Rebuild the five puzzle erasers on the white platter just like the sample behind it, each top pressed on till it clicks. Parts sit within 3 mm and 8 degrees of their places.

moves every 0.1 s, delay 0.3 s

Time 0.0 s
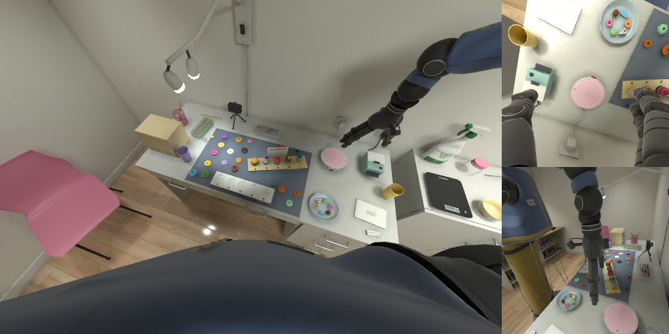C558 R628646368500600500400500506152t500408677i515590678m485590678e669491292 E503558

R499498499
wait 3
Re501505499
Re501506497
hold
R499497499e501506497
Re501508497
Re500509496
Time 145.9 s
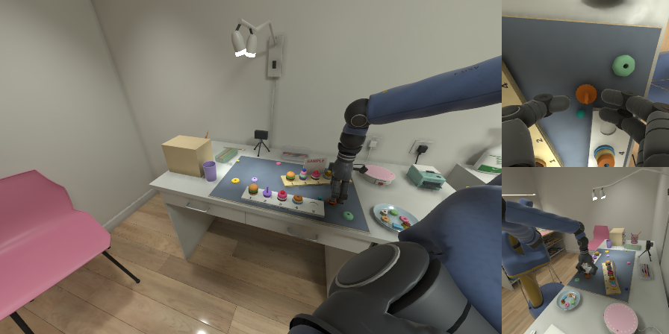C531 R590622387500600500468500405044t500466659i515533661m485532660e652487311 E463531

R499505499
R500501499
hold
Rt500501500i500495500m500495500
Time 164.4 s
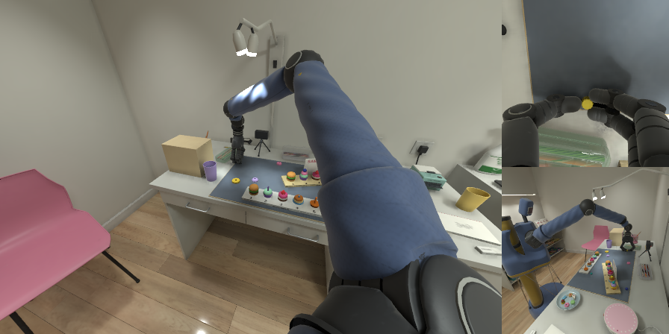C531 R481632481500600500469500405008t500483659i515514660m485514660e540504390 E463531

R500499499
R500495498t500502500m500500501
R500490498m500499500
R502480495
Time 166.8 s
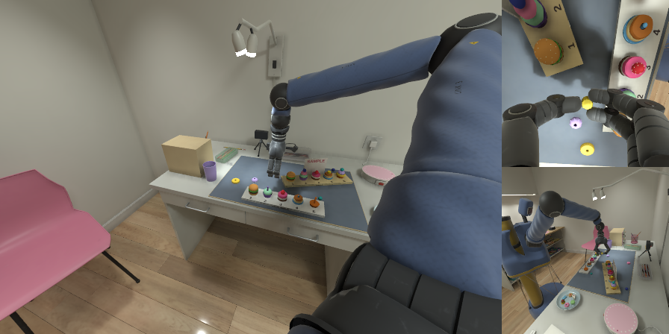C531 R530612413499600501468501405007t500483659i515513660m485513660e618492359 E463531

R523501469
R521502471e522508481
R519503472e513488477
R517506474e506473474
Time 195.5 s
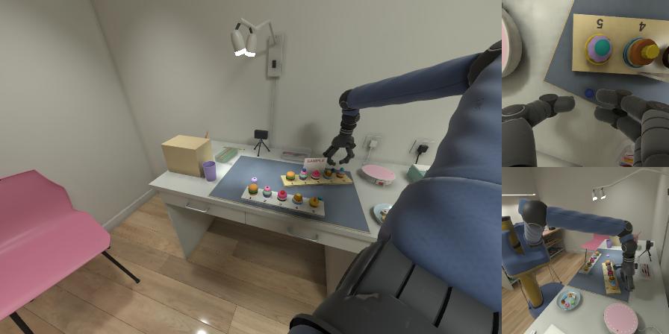C531 R621621452500600500400500493029t500473658i515525660m485525660e636500346 E463531

hold
R501503499
R501508500
R500512500
R500514499
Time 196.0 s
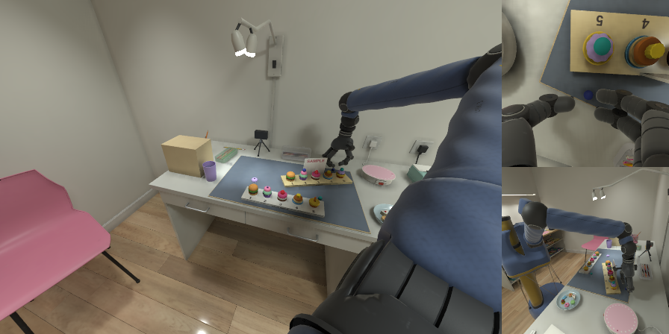C531 R621623452500600500400500493029t500473658i515525660m485525660e637501347 E463531

R500513499
R500509499
R499505499
R499503498
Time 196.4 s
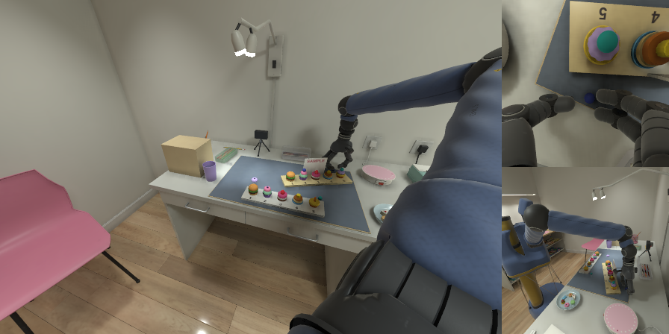C531 R621628453500600500400500493029t500473658i515525660m485525660e638504348 E463531

hold
hold
Rt500504500i500496500m500496500
Rt500505500m500495500
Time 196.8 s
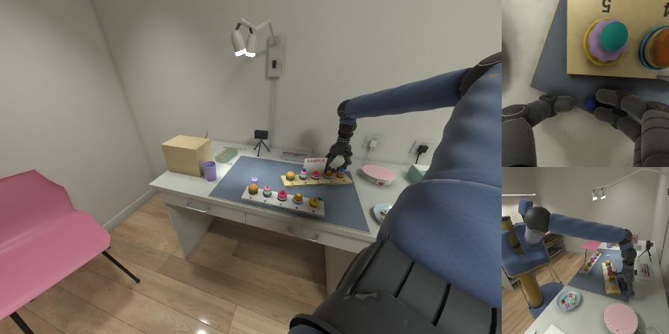C531 R621632453500600500400500493029t500473658i515525660m485525660e638507349 E463531

Ri500495500
Rt500504500i500495500m500495500
Rm500495500
Rt500503500i500496500
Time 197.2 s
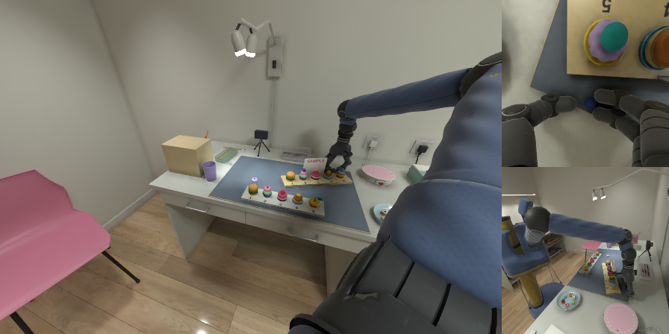C531 R621632453500600500400500493023t500476658i515522660m485521660e638507349 E463531

Rt500503500i500496500m500495500
Rt500504500i500496500m500496500
Ri500496500m500496500
Rt500504500i500496500m500495500
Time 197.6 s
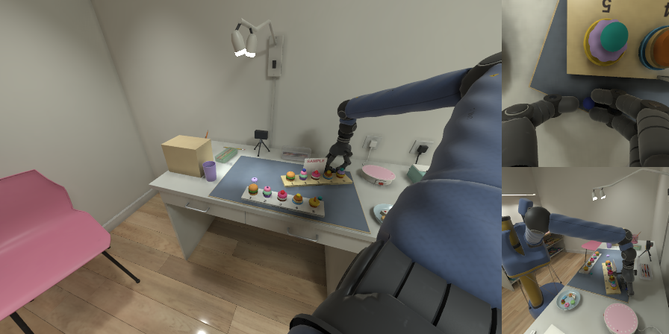C531 R621632453500600500400500493015t500479658i515517660m485516660e638507349 E463531

Rt500504500i500496500
Rt500499500i500500501m500495500
Rt500499500m500498500
Rt500501499i500499499m500500499
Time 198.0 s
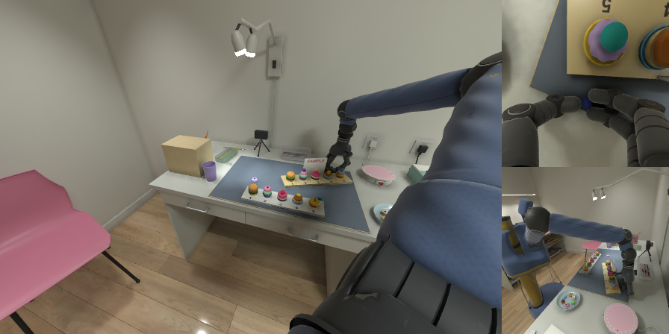C531 R621632453500600500400500493007t500483658i515513660m485512660e638507349 E463531

R500499499m500501500
R500495499t500502500
R500490498i500499500
R499480498500498500500
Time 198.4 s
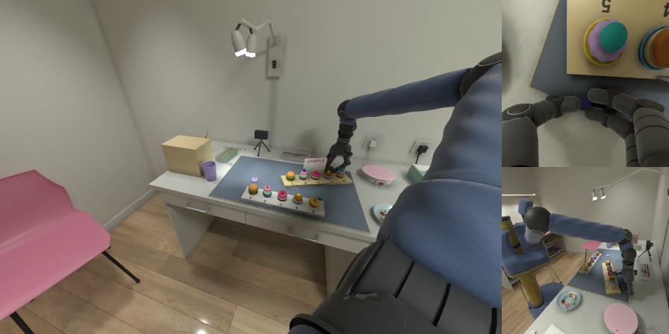C531 R621632453500600500400500493007t500482658i515513660m485510660e638507349 E463531

R498470498500495500500
R496459497500492500500
R492452494500490500500
R486449490500488500500
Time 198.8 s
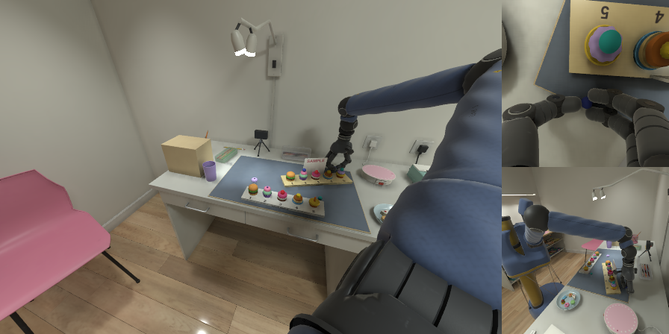C531 R621627452500600500400500491006t500483659i515513660m485511660e638504348 E463531

R478452486500487500500
R469461482500486500500
R462471477500485500500e490477490
R457484474499485500500
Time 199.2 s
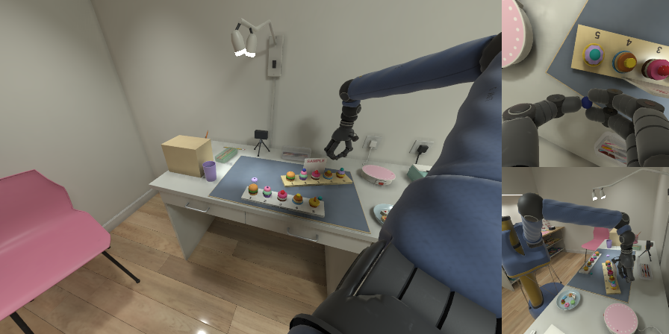C531 R617607450500600500403500475006t500483659i515513660m485511660e635492343 E463531

R454493473499485500500
R452500473500484501500
R452504472500484501500
R452506472499485501500
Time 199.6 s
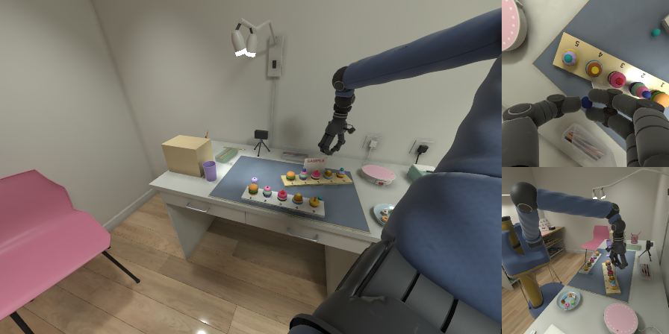C531 R600597441501600500411501455006t500483659i515513660m485511660e631481337 E463531

R453506472499485501500
R453506473500484501500
R452506472500484501500e492497507
R452506472499485501500
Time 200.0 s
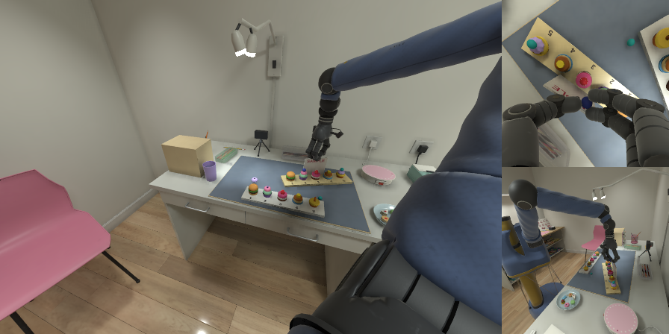C531 R580600430501600500423501436006t500483659i515513660m485511660e630478336 E463531

R452505473499485501500
R453506473500485501500
R453506473500486501500
R453505472500487501500
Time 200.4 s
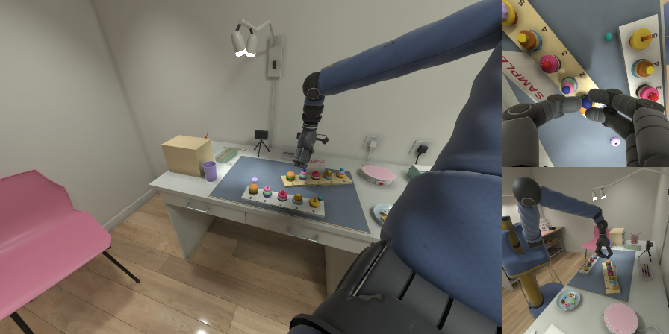C531 R560603418501600500440501420006t500483659i515513660m485511660e626476338 E463531

R453506473500488501500
R454507474500489501500
R457508475499490501500
R464509479499494501500
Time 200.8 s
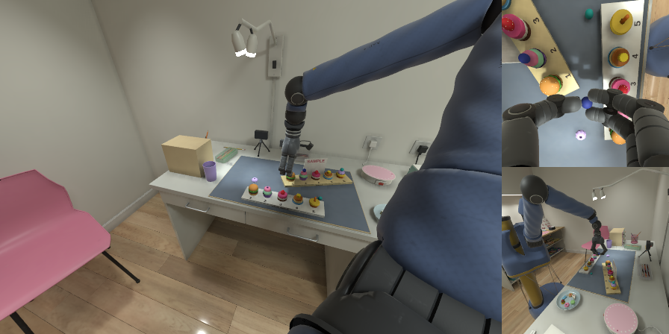C531 R540606407501600501458501409006t500483659i515513660m485511660e620474343 E463531

R472509484e483500513
R481508490
R490506493500500501500
R496503496
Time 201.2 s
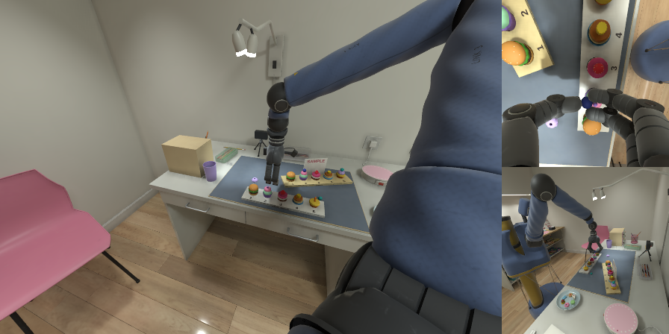C531 R523610398501600500469500405006t500483659i515513660m485511660e609472349 E463531

R499500498
hold
Rm500499499
hold
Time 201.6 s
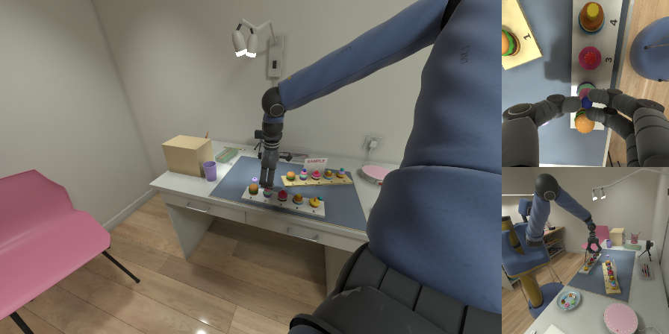C531 R519613396500600500469500405006t500483659i515513660m485511660e605472352 E463531

R498500499
R497502499
R498504499
R499504499
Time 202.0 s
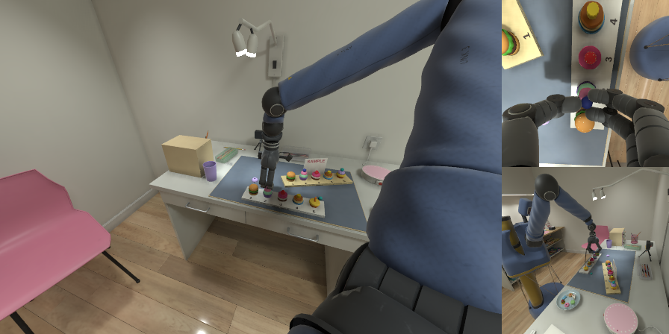C531 R519613396500600500469500405006t500483659i515513660m485511660e606472352 E463531

R500504498
R500504498
Ri500499500
Rt500499500i500501500m500501500
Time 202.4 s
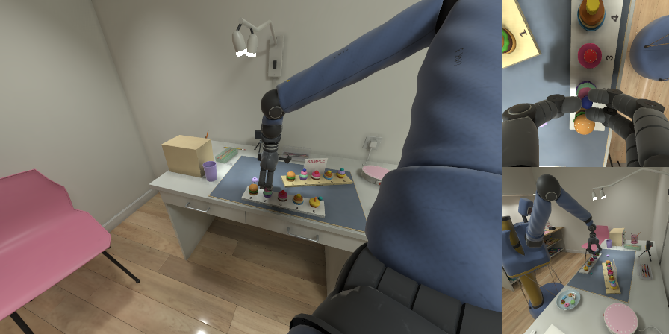C531 R518615396500600500469500405006t500483659i515513660m485511660e604473353 E463531

Rt500497500i500502500m500503500
Rt500496500i500504500m500504500
Rt500495500i500505500m500505500
Rt500497500i500506500m500507500
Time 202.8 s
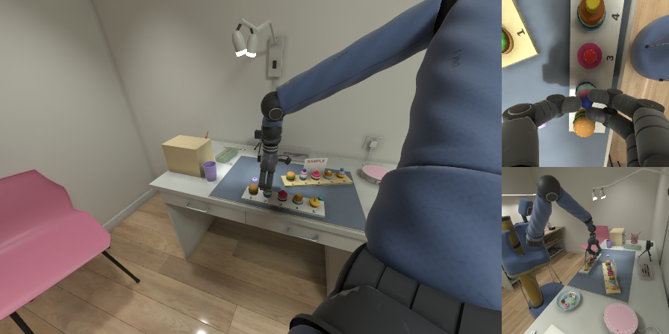C531 R518616396500600500469500405007t500482659i515513660m485511660e604473354 E463531

hold
hold
hold
R499498499m500501500
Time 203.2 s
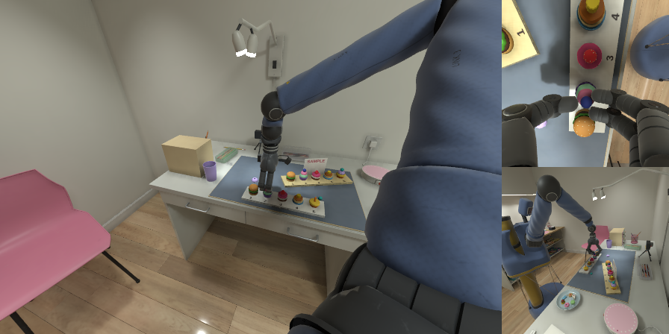C531 R518616396500600500469500405018t500478659i515519660m485517660e604473354 E463531

R499494499
R500490499
R500487499
R500487499
R500491499
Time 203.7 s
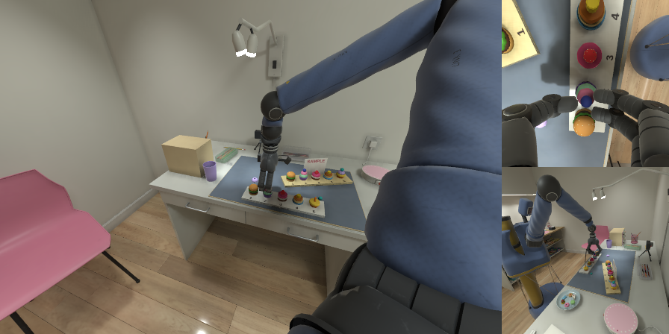C531 R518616396500600500469500405020t500477659i515520660m485520660e604473354 E463531

hold
hold
hold
Rt500505500i500495500m500496500
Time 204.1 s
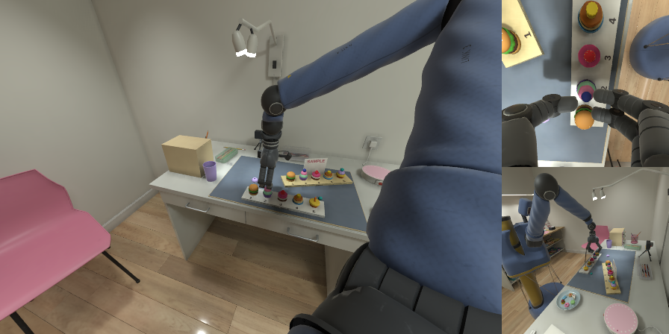C531 R518611396500600500469500405020t500477659i515520660m485520660e605471352 E463531

Rt500506500m500495500
Ri500495500
Rt500504500i500495500m500495500
Rt500503500i500495500m500495500
Rt500503500i500495500m500495500
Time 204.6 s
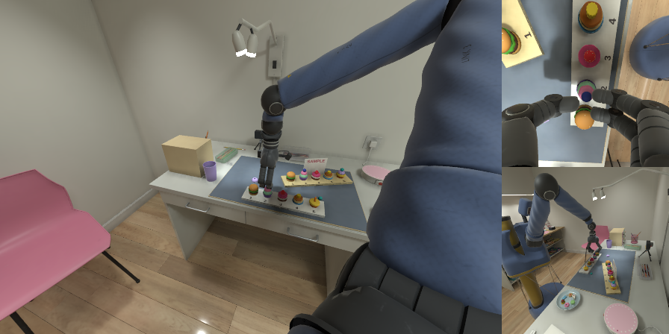C531 R518611396500600500469500405014t500481659i515517660m485518660e605471352 E463531

Rt500504500i500495500m500495500
Rt500504500i500495500m500495500
R500498498t500504500m500496500
R499500495t500504500m500497500
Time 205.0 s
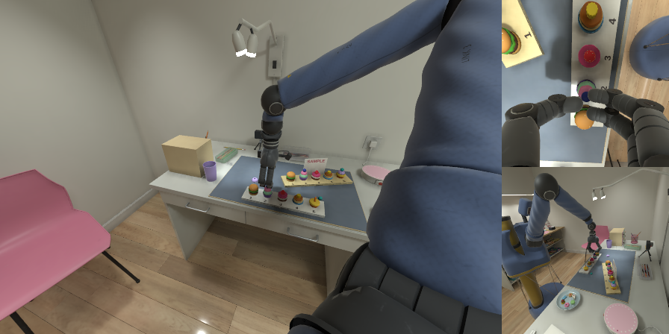C531 R518612396500600500469500405004t500485659i515512660m485512660e605471352 E463531

R498503492t500501499i500498499
R498506494t500503498i500496498m500497499
R499509497t500504497i500496498m500496498
R500510498
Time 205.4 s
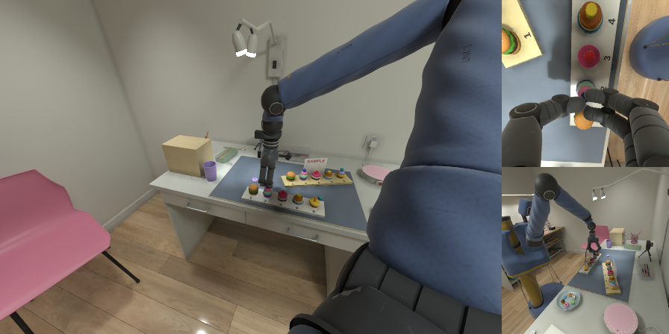C531 R518612395500600500469500405000t500490659i515507660m485507660e605471352 E463531

R500511498
R500512498
R500514497
R500516497i500498500
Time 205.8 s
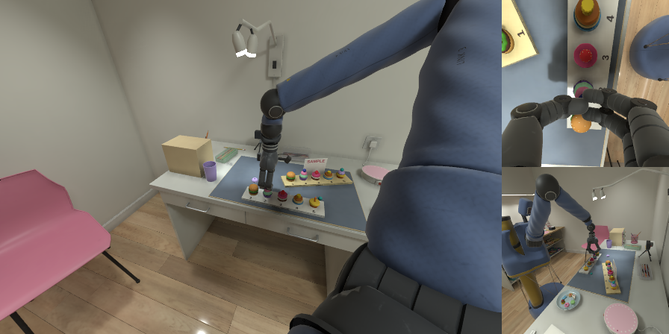C531 R518614394500600500469500405000t500493655i515505659m485505659e605472353 E463531

R500518496
R500519496
Rt500502504
R501519496
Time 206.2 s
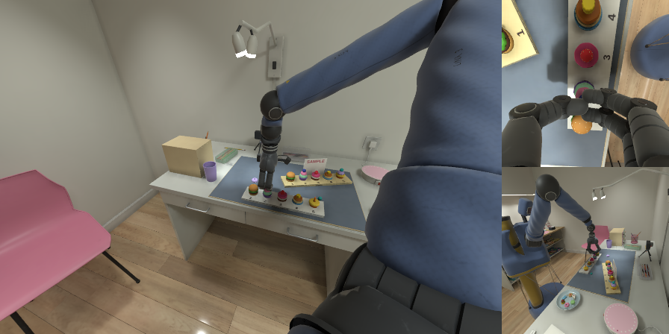C531 R518615395500600501468501405000t500492653i515504657m485504657e604473355 E463531

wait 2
R500510496
R500502496
R500495497
R500488497
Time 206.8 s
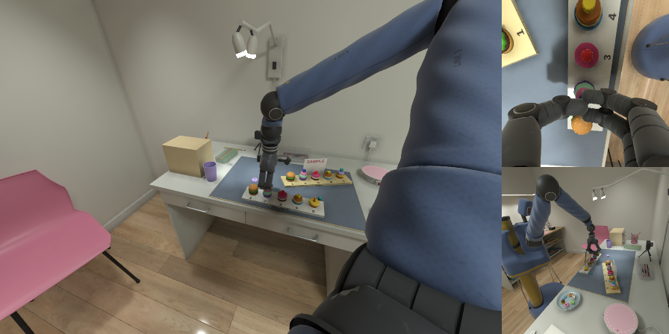C531 R518616396500600502468501405000t500492652i515504657m485504657e605473355 E463531

R499485499500502500500
R498485503500504500500t500500501i500499500m500499500
R494490512500508500500t500494501i500505500m500505500
R490495523500511500500t500484503i500516501m500516501
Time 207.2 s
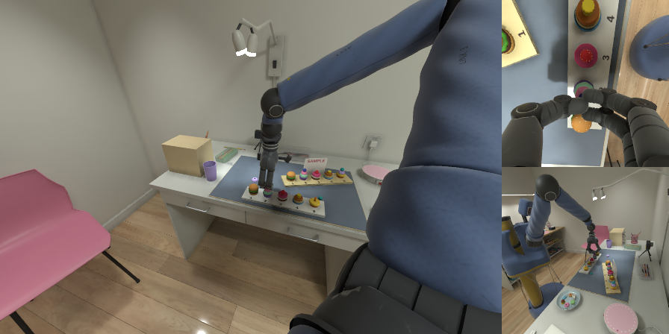C531 R518613394500600500469500405000t500493656i515505659m485505659e605472352 E463531

R487501530500515500500t500478502i500522500m500522500
R487505534500519500500t500481502i500520501m500520501
R487507534501520500500i500512500m500512500
R487509533501520500500t500496500
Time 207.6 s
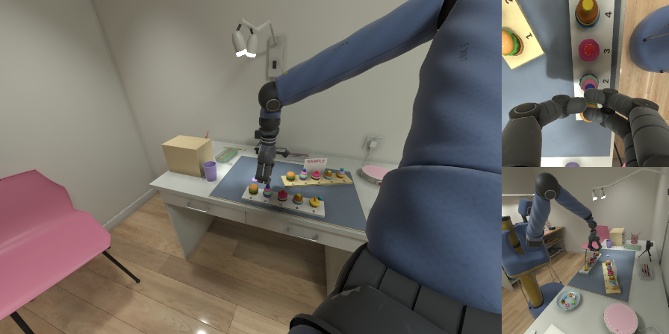C531 R516609400500600500458500409000t500487657i515510660m485510659e602471353 E463531

R487511532501519500500
R487514532501519500500i500501500
R489516528501517500500
R491517522501513501500
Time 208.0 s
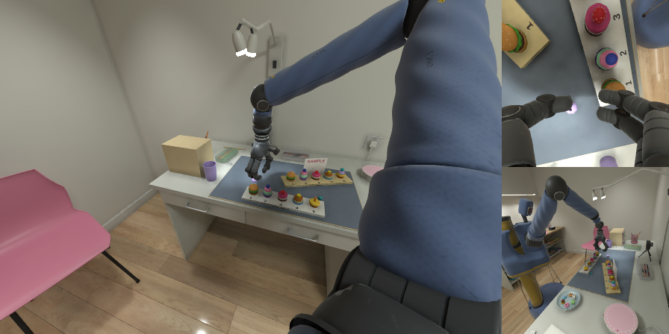C531 R510612414500600500435500424037t500469659i515529660m485529660e593474361 E463531

R495515513501507501500
R497511505
R499506500
R500501499
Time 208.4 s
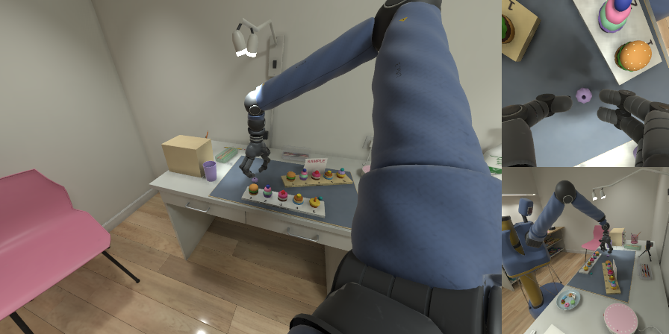C531 R506620426500600499418500442038t500469659i515529660m485529660e585479369 E463531

hold
hold
R500505499
R500512500
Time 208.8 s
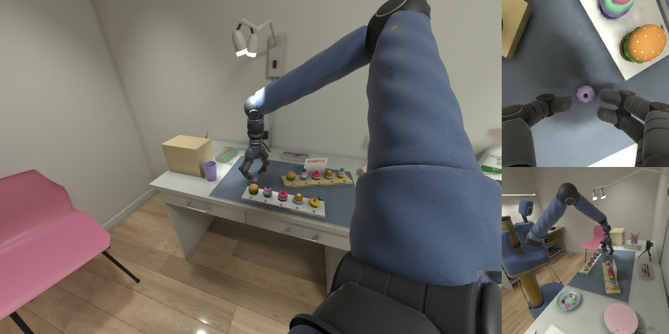C531 R505623428500600500417500444038t500469659i515529660m485529660e584481371 E463531

R500516500
R500514499
R500509499
R500505498
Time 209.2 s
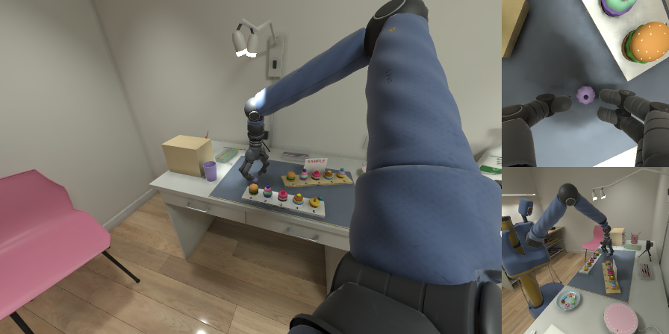C531 R505626428500600500417500444038t500469659i515529660m485529660e583483372 E463531

R500502498
hold
hold
Rt500505500i500496500m500496500
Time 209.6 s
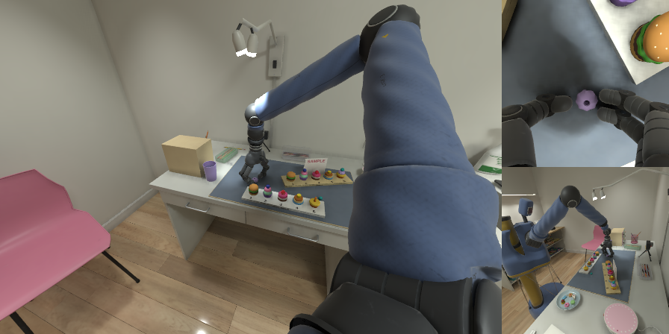C531 R505631428500600500417500444038t500469659i515529660m485529660e583485374 E463531

Ri500495500m500495500
Rt500505500i500495500m500495500
Rt500503500i500495500m500495500
Rt500502500i500495500m500495500
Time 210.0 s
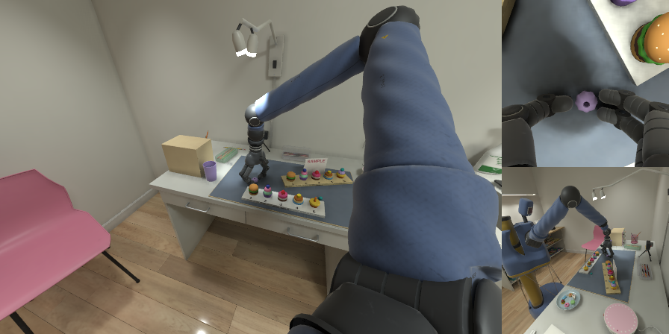C531 R505631428500600500417500444034t500471659i515528660m485528660e583485374 E463531

Rt500502500i500495500m500495500
Rt500498500i500499500m500499500
Rt500501498i500499499m500499499
R500498499
R500495499t500503499i500497499m500498499
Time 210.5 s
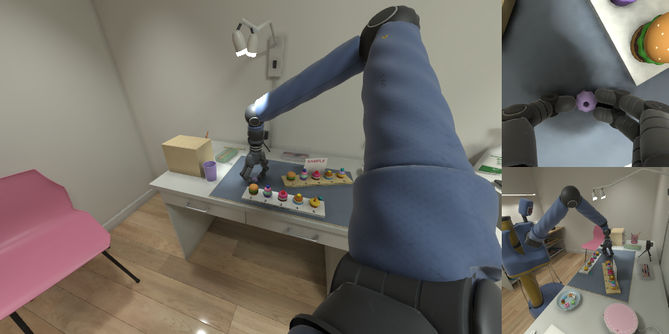C531 R505631428500600500417500444025t500475659i515522661m485522661e583485374 E463531

R500489499
R501481498500498500500
R504474495500496500500
R511468489500493500500t500503499
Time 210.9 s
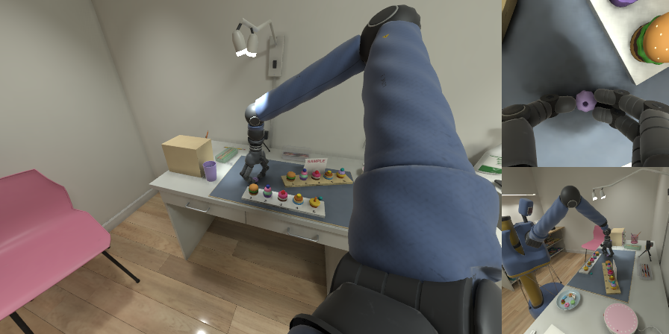C531 R505630428500600500417500444025t500475658i515522660m485522660e583485374 E463531

R520467482500491500500
R530473475500489499500
R535481471500488499500
R539489468500488499500
